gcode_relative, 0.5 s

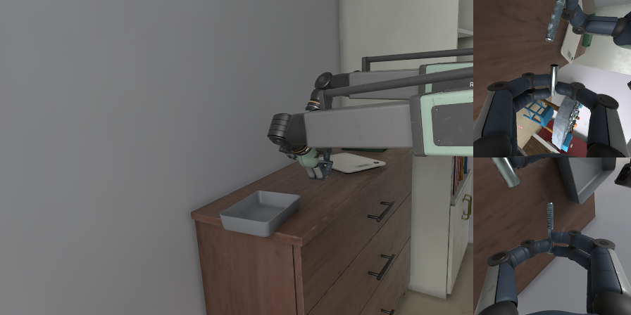R 665 -331 97, 35 46 -81, 48 66 58, 1, tips 0 -11 129, 12 7 130, -12 8 130. L 557 -312 91, -18 -83 -53, -11 -52 85, 5, tips 0 13 129, 12 -9 131, -12 -9 131. Camera 313 636 348, 47 -85 -22, -88 -46 -9

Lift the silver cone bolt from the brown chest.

T1 G91 G1 X-9.8 Y6.2 Z-2.2 A7.7 B-5.1 C17.0 S0.0
T2 G91 G1 X0.0 Y0.0 Z0.0 A0.0 B0.0 C0.0 S0.0
